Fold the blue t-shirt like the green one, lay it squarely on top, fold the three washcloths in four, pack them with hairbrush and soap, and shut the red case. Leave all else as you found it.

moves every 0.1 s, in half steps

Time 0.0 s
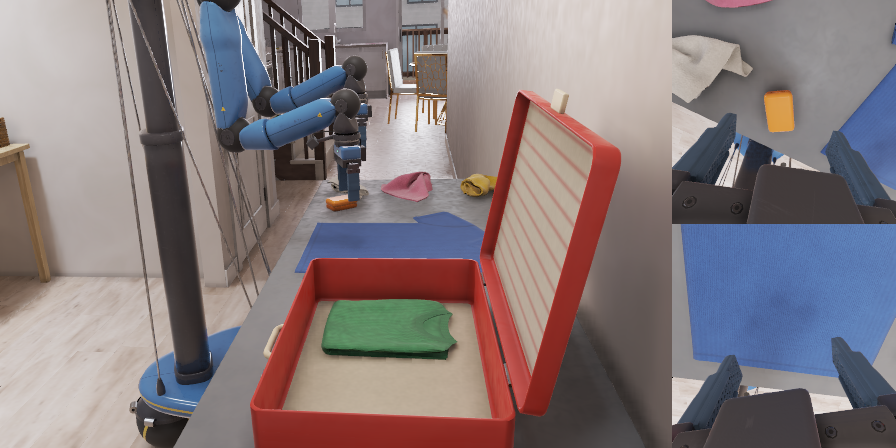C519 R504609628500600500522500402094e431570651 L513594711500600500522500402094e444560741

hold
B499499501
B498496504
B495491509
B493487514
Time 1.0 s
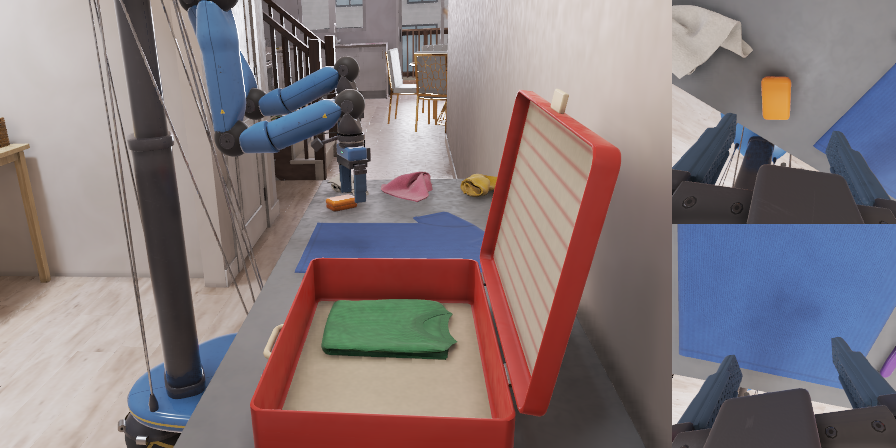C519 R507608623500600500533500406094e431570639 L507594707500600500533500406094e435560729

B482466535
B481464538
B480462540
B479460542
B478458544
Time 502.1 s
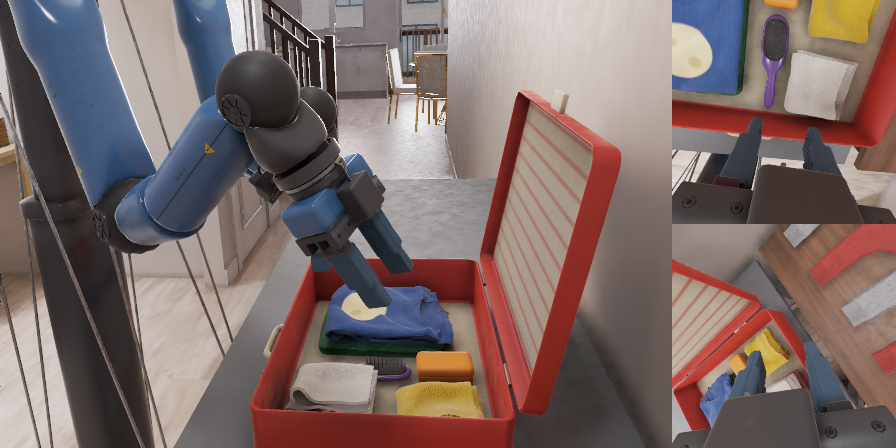C519 R512565391551586505449534421042e433556435 L492590467504600491486492401044e451558536

hold
hold
R510488510506502501497 L504500519500498497500
R521474522513506501497 L510500544499498496500
R532460533522508499500 L515502568500500493500
R539452543527510500500 L520502585501500492500
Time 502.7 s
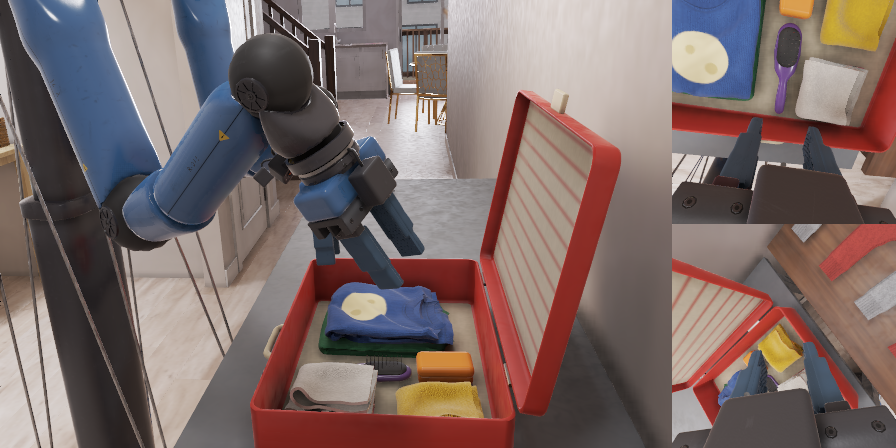C519 R516560395551585511446542427039e437554433 L494590476507599491487492401044e449560543

R542450544527512500500 L522502591500500490500
R542450544529512499500 L521502589500498490500
R541452542530510500500 L518500586503498490500
R542454541530510500500 L519500583503500490500
R541458539530512500500 L519500580502500489500
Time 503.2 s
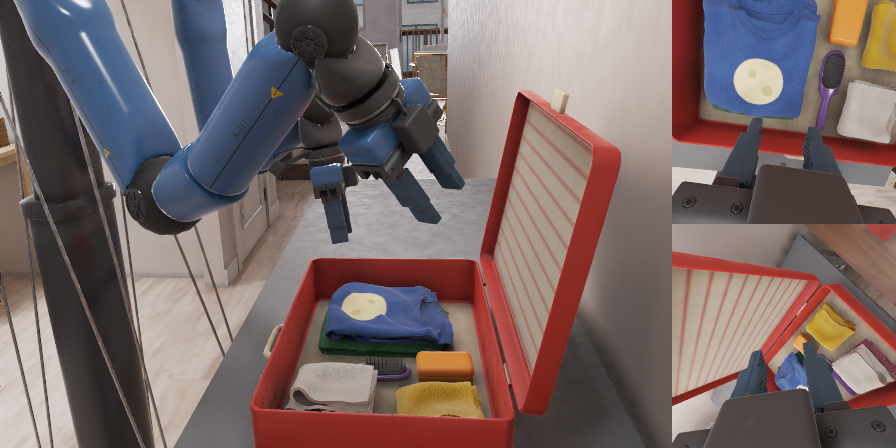C519 R528546407553580529439559447039e447548429 L500590500516598492487494401044e440564558

R540460540529512499500 L519500580502498489500
R538462539529512499500 L520502577502498489500
R538466539530510500500 L517502574501500492500
R536472538528510504500 L515500571502500493500
R533474535526510508500 L514500567502498493500
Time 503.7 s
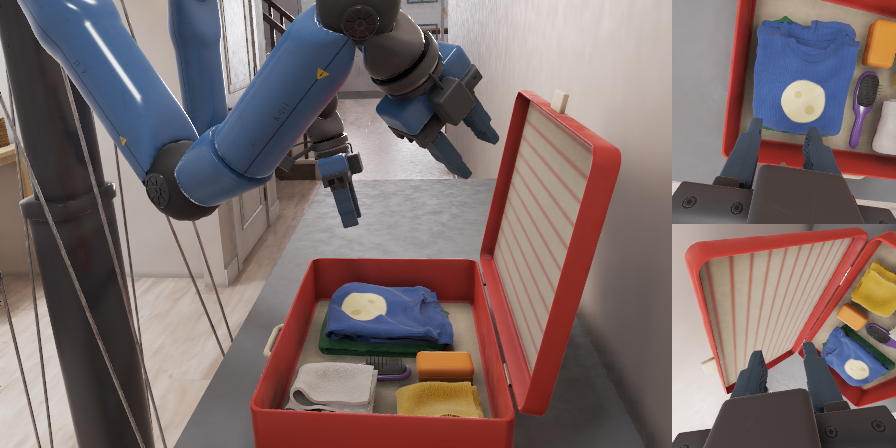C519 R539537418556571544433569473039e454543429 L505590521525597492487496401044e430565568

R531478535525508514500 L515500564
R531478535525508517500 L515500564500500497500
R531480535524508519500 L515502564502500496500
R529480533524506519500 L513502562
R527480533524506519500 L512500561502498499500
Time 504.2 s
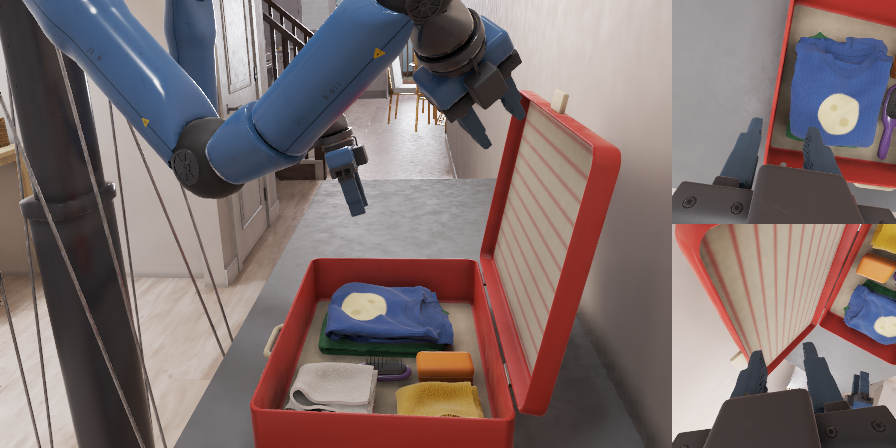C519 R548531428548567557421561494039e463536428 L509591539528596493487497401044e424564570

R527480533524506519500 L513500558502498499500
R528482531525508517500 L512500556502498496500
R529484533525508517500 L512500556
R528486534524506519500 L511500552
R529486533524506519500 L511500549502500499500
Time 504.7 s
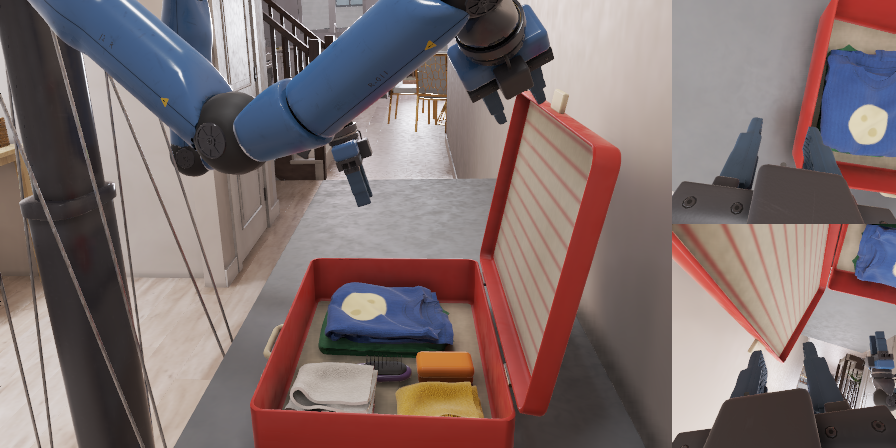C519 R556526437540560569411545513039e470529429 L513591555530595494488498401044e422564568

R531488532523508518500 L510500547503500498500
R531490532523508518500 L510500544
R531492532524508519500 L508500541502498499500
R534492532523510521500 L507500540
R534494532520510520500 L507500537
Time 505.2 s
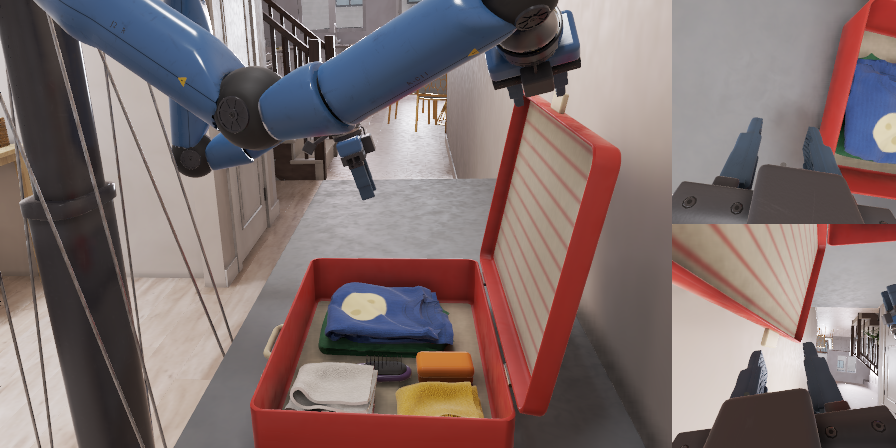C519 R565524446535550579407522528039e476522431 L515591567531595496489499401044e423564566

R534494532520510520500 L506500535
R535494534521510522500 L507500532
R535494531520510520500 L507500530
R529494526516508515500 L505500524
R520498517511506512500 L503500515
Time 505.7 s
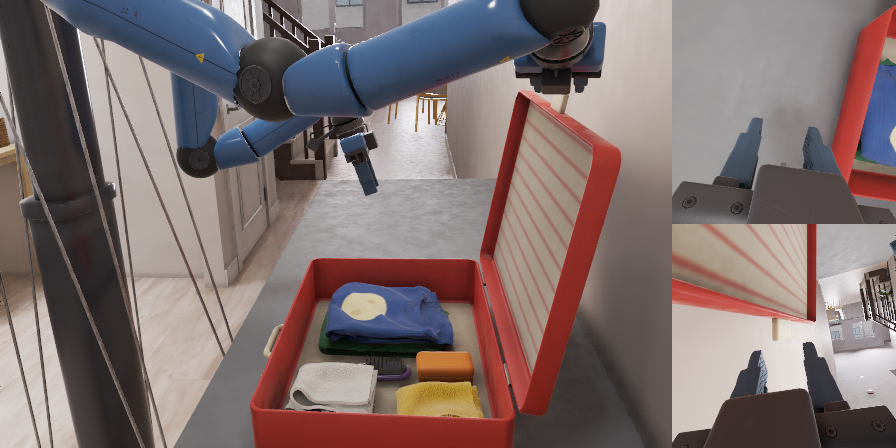C519 R574522455533542585407498538039e482515433 L517591576531595496489499401044e426565565

R509498508505504506500 L500498507502500499500
R501498502501502502500
hold
hold
hold
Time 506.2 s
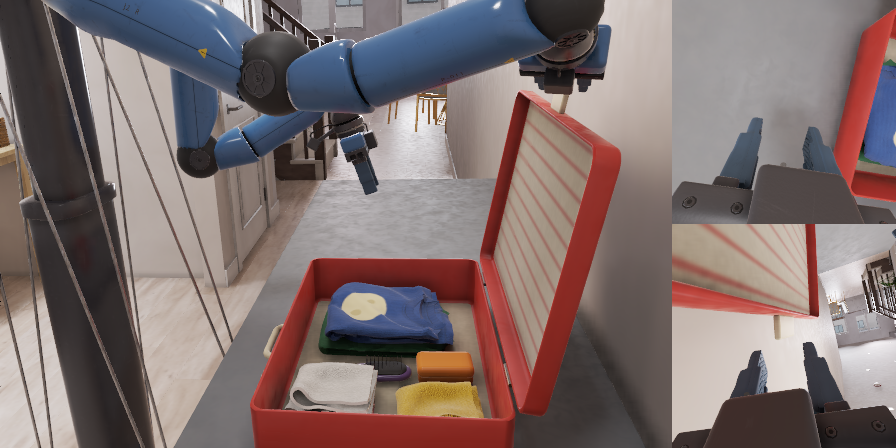C519 R576522456534541585408495539039e482514434 L517591577531595496489500401044e426565565

hold
hold
R500500500 L500500500
hold
R500498500
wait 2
R502502506
R505506514
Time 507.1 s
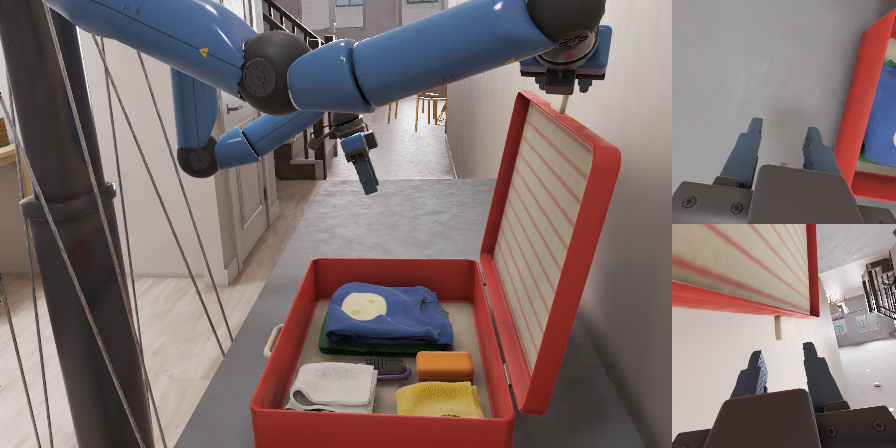C519 R576523457534541585408495539039e483514434 L517591577531595496489500401044e426565565

R507510522
R509512528
R509514528
R509514528
R508514531
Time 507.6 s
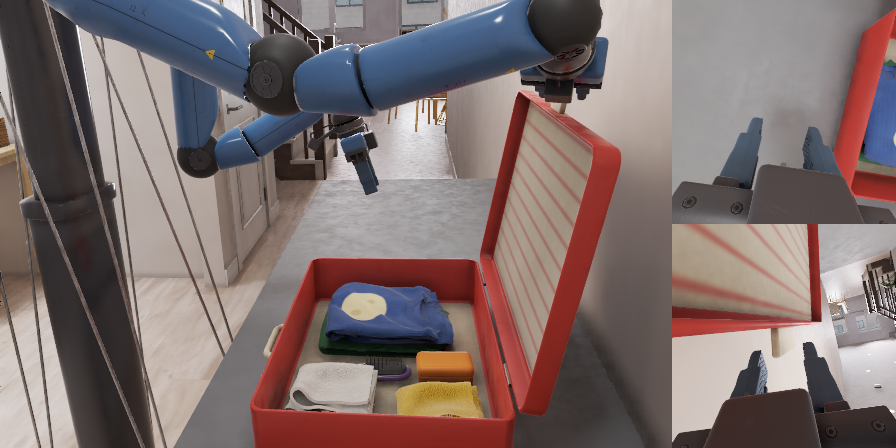C519 R579526465534541585408495539039e483514438 L517591577531595496489500401044e426565565

R509514528
R507512522
R505506516502500499500
R502502509
hold
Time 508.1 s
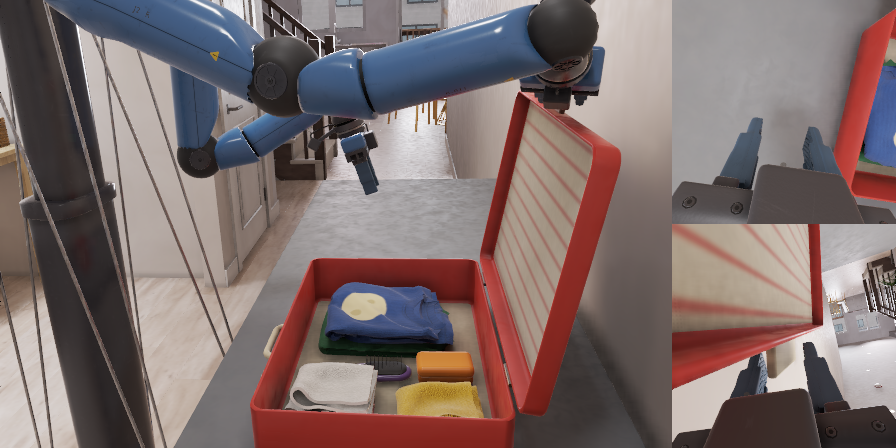C519 R580529469534540585408495539039e484515440 L517591577531595496489500401044e426565565

R499500498
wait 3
R500498500500500500497
R500498500500500500497
hold
hold
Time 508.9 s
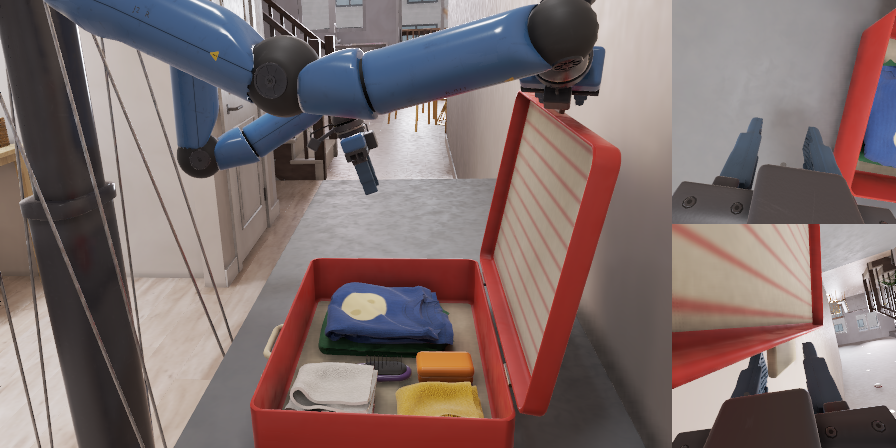C519 R580529469534540585408495539036e484515440 L517591577531595496489500401044e426565565

R500500500500500500497
hold
R498500501500500500497
hold
R500500500500500500497
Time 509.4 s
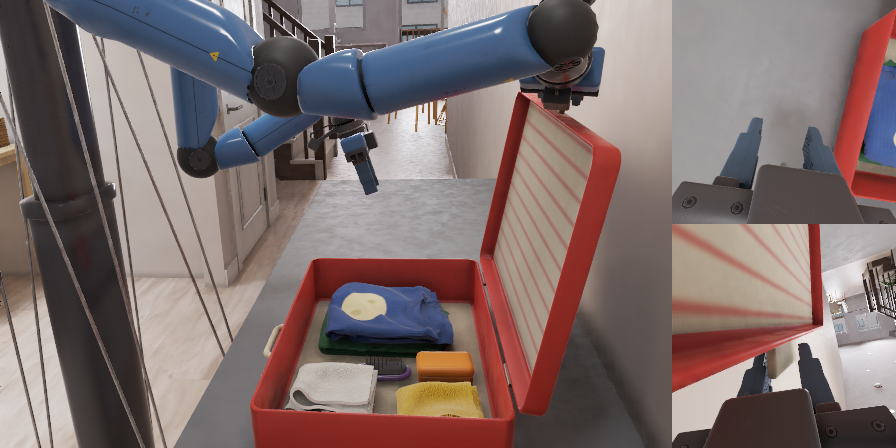C519 R580529469534540585408495539030e484515440 L517591577531595496489500401044e426565565

R500498500
R500498500500500500497
hold
R498498501500500500497
hold
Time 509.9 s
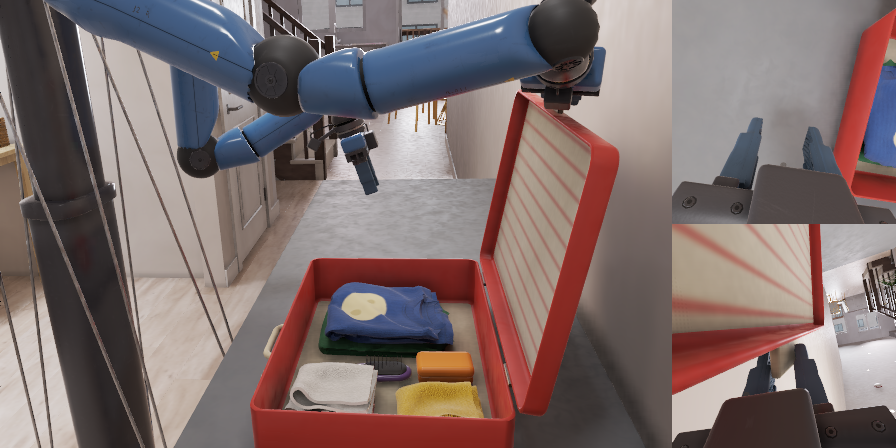C519 R580529469534540585408495539023e484515440 L518591577531595496489500401044e426565565

R498500501500500500497
hold
R500500500500502500497
R500500500500502500497
R500500500500502500497
R501500502500502500497
R503500500500502500497
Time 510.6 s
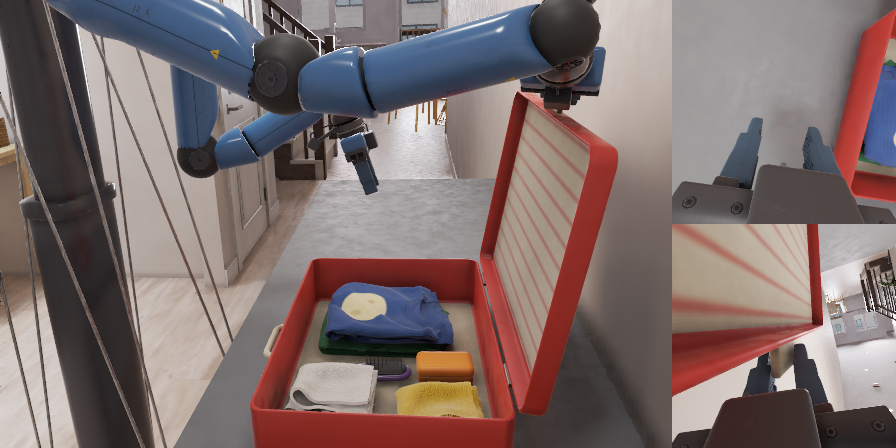C519 R580529469533540586408494538022e484514440 L517591577531595496489500401044e426565565

R501500502500502500497
R500500500500504500497
R500500500499504498497
hold
R501500502500502500500
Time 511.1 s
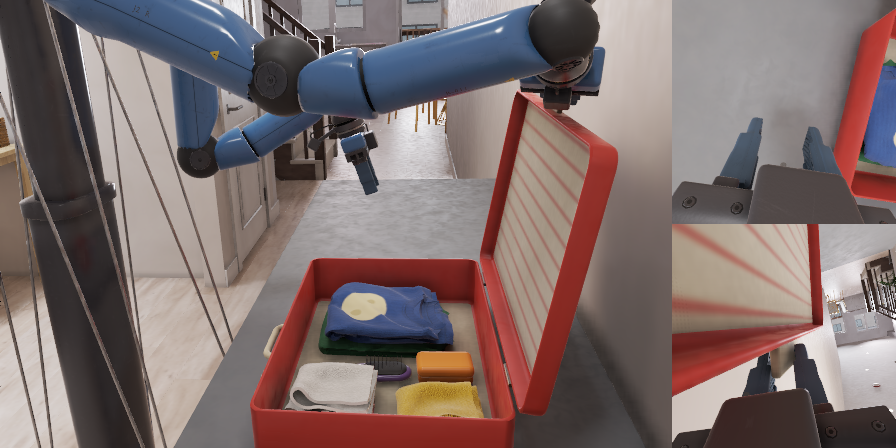C519 R580529469533540586408494538022e484515440 L517591577531595496489500401044e426565565

hold
hold
R496500501499502498500
R488498501498502497500
R480496503498500494500
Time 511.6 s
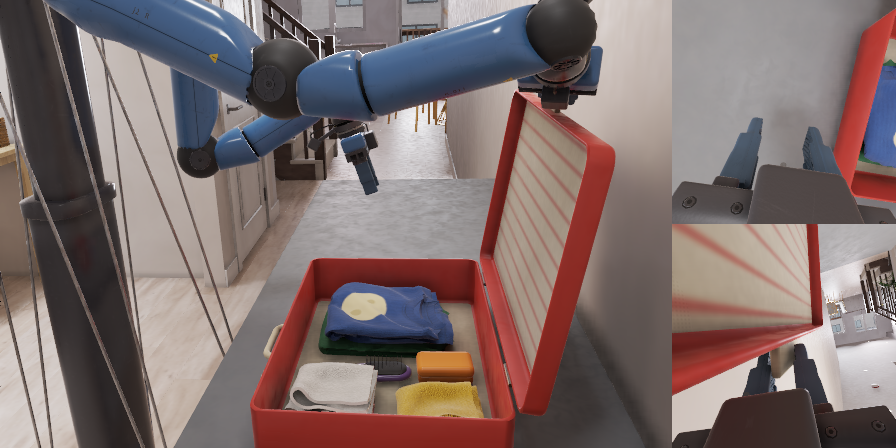C519 R579528469533540585408496538022e483517440 L518591577531595496489500401044e426565565

R471494504500496493500
R463494507500494493497
R458494506500494490497
R454494509499492488497
R452496508499490488497
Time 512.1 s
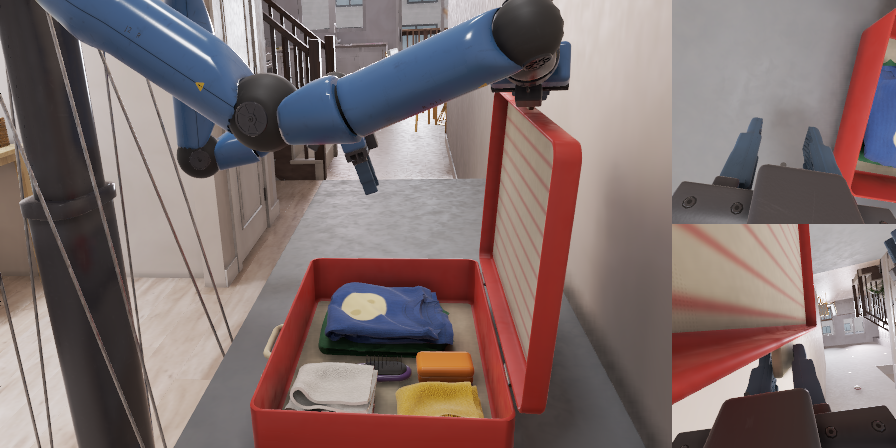C519 R568527471531538587405504532019e477527441 L517591577531595496489500401044e426565565

R450498510499490488497
R448498511499490488497
R448500511497490490497
R450502510497490490497
R450504510497490490497
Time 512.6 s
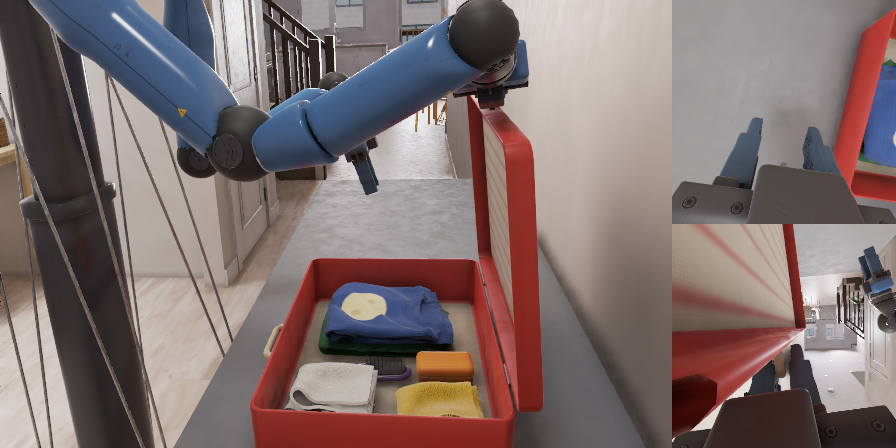C519 R554527473526537589404515522014e469536442 L517591576531595496489500401044e426565565

R450506510497490490497
R453506510497490490497
R459506508497490490497
R469506508498494491497
R478504507501498494497
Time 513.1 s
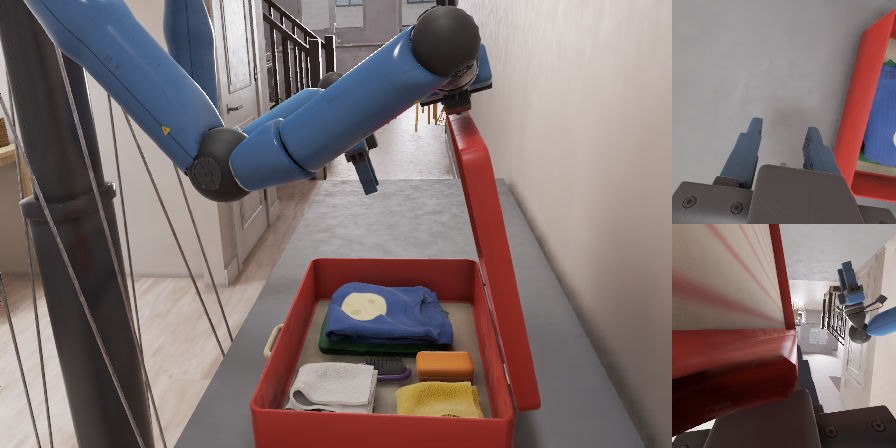C519 R542528474522537590404525514012e462543444 L517591577531595496489500401044e426565565

R486502505500498497497
hold
R502500503500500500497
hold
R500500503
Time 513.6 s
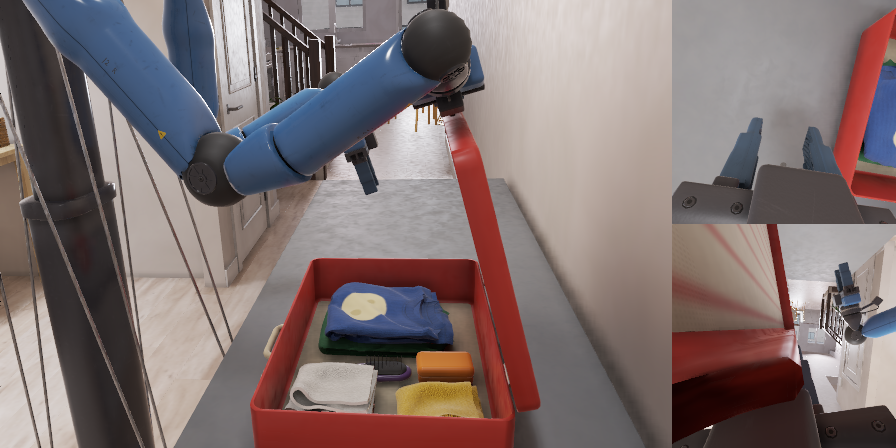C519 R540529474522537590404526513012e460544444 L517591577531595496489500401044e426565565

R491502504499500496500
R478504507500500490500
R466508508501500487500
R457512509499500486500
R448518511497500482500
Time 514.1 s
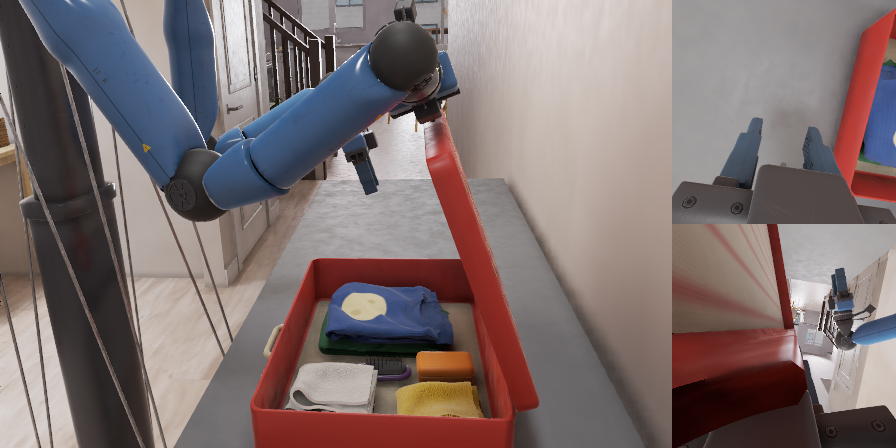C519 R532531476525535590407536512012e453550445 L517591576531595496489500401044e426565565

R441522511497500480500
R439526512499500478500
R439530512499500478500
R439534512496500478500
R441536511496500478500
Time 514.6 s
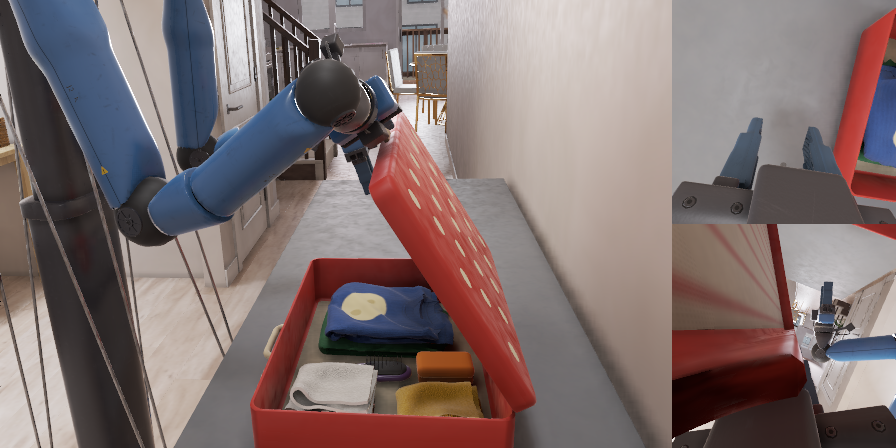C519 R514539478533532589417554511012e434560451 L517591576531595496489500401044e426565565

R444538512498500477500
R444542512498500477500
R446546510499500478500
R448548511499498478500
R451550511496498478500
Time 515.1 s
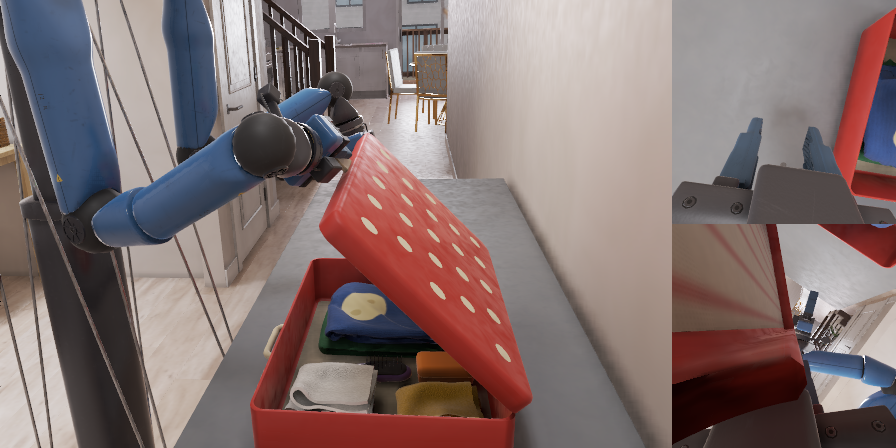C519 R499551480538526588430571509012e411565459 L517591577531595496489500401044e426565565

R453552510495498479500
R456554510495496479500
R457556509493496480500
R460560510493496480500
R462562508493496480500
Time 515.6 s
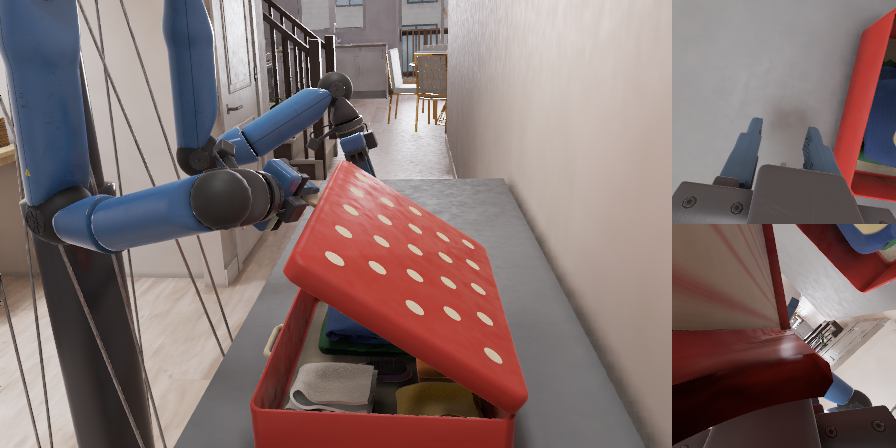C519 R486566482541523588446584504013e394564468 L517591577531595496489500401044e426565565

R466562508493498483500
R470560507493498483500
R473560507493498483500
R476560508493498483500
R480558507493498483500
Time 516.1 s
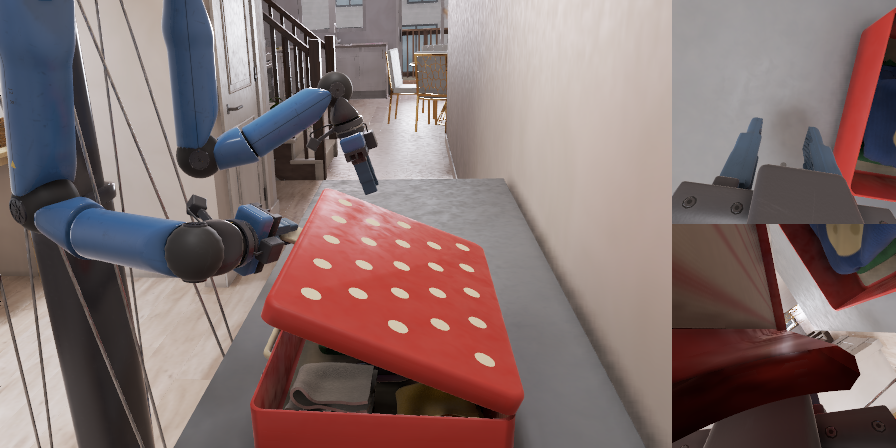C519 R477582483544520587462592498013e386562475 L517591576531595496489500401044e426565565

R482556506493498483500
R486554505492498486500
R488550504493498488500
R491548504493500488500
R492544503495500486500
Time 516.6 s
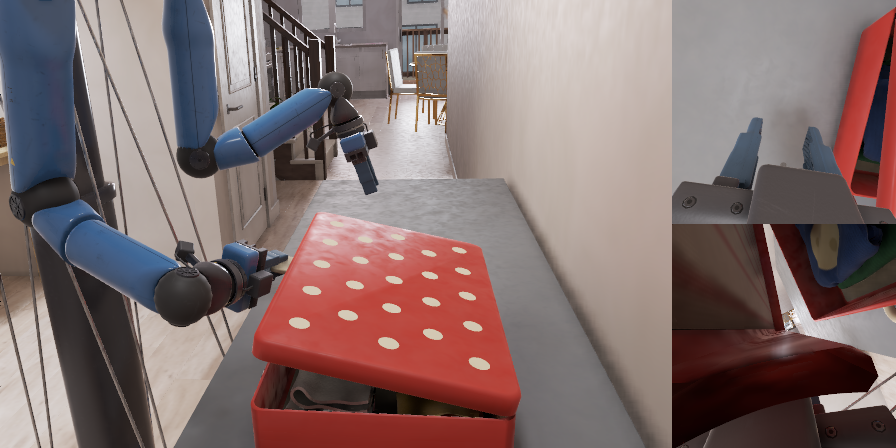C519 R473595484547516587475597495013e384561477 L517591577531595496489500401044e426565565

R494538502494500489506
R497530502494500492500
R498524501495500494500
R500518503495500496500
hold
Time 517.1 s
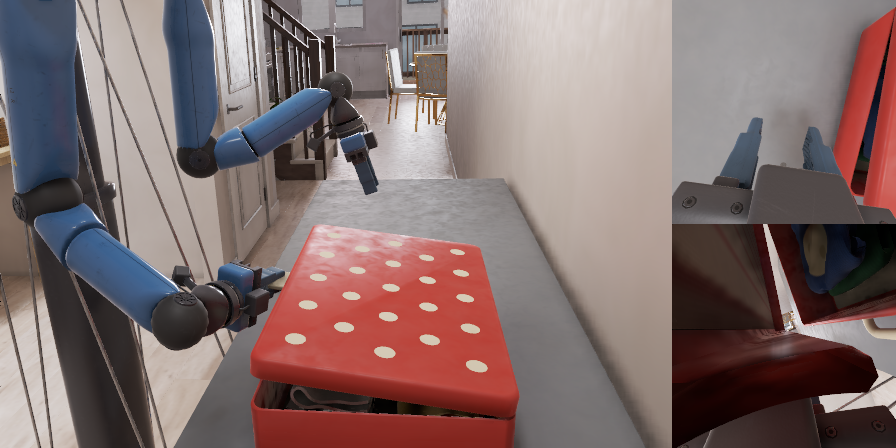C519 R471602484547514587482598494014e386561477 L517591577531595496489500401044e426565565

hold
hold
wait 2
R501504502
R500510500496498498500
R500512500495498496500
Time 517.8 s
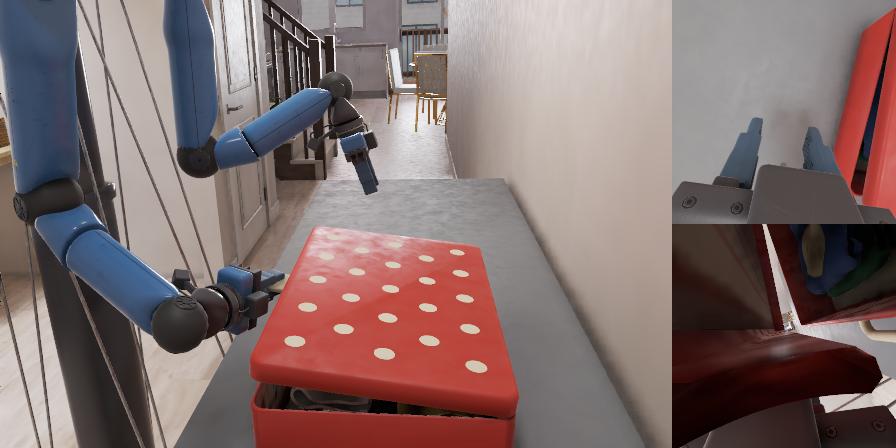C519 R471603484547513587484598494014e386561477 L517591577531595496489500401044e426565565

R500512500
R500512497494500499500
R500512497493500498500
R502510499
R500510497495498496500
